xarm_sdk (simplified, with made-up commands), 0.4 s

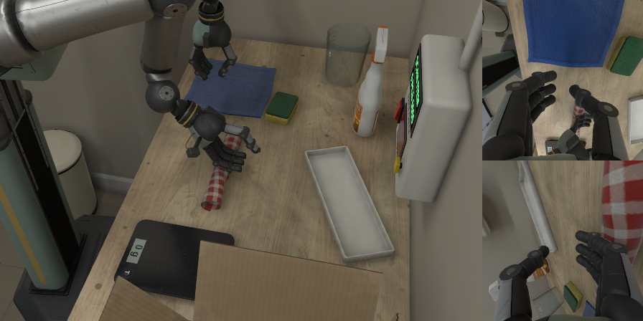R 536 -125 68, 80 -14 -59, -58 10 -81, 43, tips 0 -31 145, 23 29 147, 0 29 147, -23 30 147. L 443 95 142, 0 0 -100, 98 -18 0, 21, tips 0 20 145, 23 -18 147, 0 -18 146, -23 -18 146. Base. Camera 584 -1013 966, -5 69 -72, 100 7 0
right.set_servo_cartesian([536.1, -125.4, 67.7, -126.1, 0.1, -100.1])
right.set_gripper_position(289)
right.move_thumb(0.0, -31.4, 145.4)
right.move_index(23.0, 28.8, 147.0)
right.move_middle(0.0, 29.2, 147.1)
right.move_ring(-23.0, 30.0, 147.3)
left.set_servo_cartesian([443.0, 94.6, 141.5, 179.8, 0.1, 79.9])
left.set_gripper_position(140)
left.move_thumb(0.0, 20.1, 145.1)
left.move_index(23.0, -18.1, 146.6)
left.move_middle(0.0, -18.4, 146.3)
left.move_ring(-23.0, -18.0, 146.4)
base.move(0.0, 0.0, 0.0)

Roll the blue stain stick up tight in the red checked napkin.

right.set_servo_cartesian([535.0, -125.9, 69.9, -126.6, 0.1, -100.6])
right.set_gripper_position(403)
right.move_thumb(0.0, -37.4, 145.4)
right.move_index(23.0, 44.6, 146.5)
right.move_middle(0.0, 43.7, 146.8)
right.move_ring(-23.0, 42.8, 146.9)
left.set_servo_cartesian([444.0, 94.6, 141.2, 179.8, 0.1, 79.9])
left.set_gripper_position(145)
left.move_thumb(0.0, 20.3, 145.2)
left.move_index(23.0, -17.7, 146.5)
left.move_middle(0.0, -18.9, 146.4)
